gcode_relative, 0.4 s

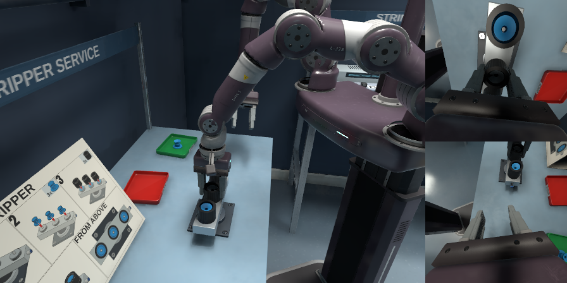R 290 -248 185, 27 61 -74, 95 -27 13, 52. L 474 -30 104, 0 0 -100, 85 -53 0, 48. Base. Camera 683 602 638, -27 -83 -49, -95 31 0

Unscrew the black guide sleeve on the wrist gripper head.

T1 G91 G1 X33.1 Y42.7 Z-10.3 A5.6 B3.9 C-14.2 S52.1
T2 G91 G1 X0.3 Y-0.1 Z0.3 A-0.3 B0.2 C51.5 S38.4
